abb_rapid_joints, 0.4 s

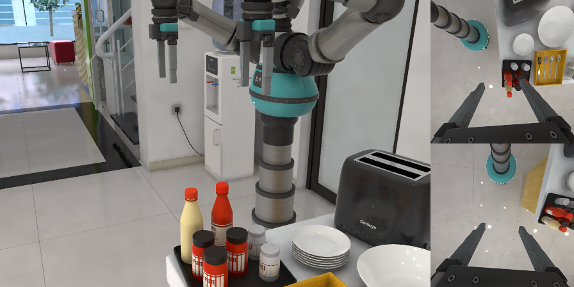R joints 118 8 -93 75 -64 98 -111, 398 48 362, 0 0 -100, 0 100 0, 76. L joints -1 120 21 106 124 -98 24, 299 339 384, 0 0 -100, 0 100 0, 80. Torso joints 294. Camera 770 1127 575, -41 -85 -34, -90 43 0
T_ROB_R: MoveAbsJ [117.7,7.7,-92.5,75.4,-63.6,98.0,-111.0], vmax, fine, tool0;
T_ROB_R: g_MoveTo 75.6;
T_ROB_L: MoveAbsJ [-1.0,119.7,20.7,106.2,124.3,-98.1,24.5], vmax, fine, tool0;
T_ROB_L: g_MoveTo 80.0;
Set_torso [293.9];

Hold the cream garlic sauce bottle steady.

T_ROB_R: MoveAbsJ [113.8,6.2,-91.8,70.7,-60.9,94.3,-104.8], vmax, fine, tool0;
T_ROB_R: g_MoveTo 58.0;
T_ROB_L: MoveAbsJ [-6.5,119.9,24.2,103.4,123.0,-97.3,9.1], vmax, fine, tool0;
T_ROB_L: g_MoveTo 44.0;
